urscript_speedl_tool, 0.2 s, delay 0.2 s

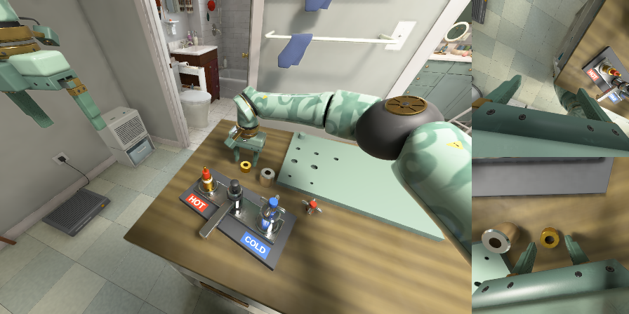R 35 395 403, 0 100 1, -92 0 40, 56. L -339 169 284, 0 100 0, 100 0 -8, 110. Base. Camera 441, 0 69 73, 100 0 0

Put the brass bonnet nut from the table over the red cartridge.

speedl(in_tool([0.005, -0.002, 0.015, 0.02, 0.04, 0.00]), a=5) # right
rq_move(124) # right
speedl(in_tool([0.000, 0.000, 0.000, 0.00, 0.00, 0.00]), a=5) # left
rq_move(0) # left
set_base([0.000, 0.000, 0.00])
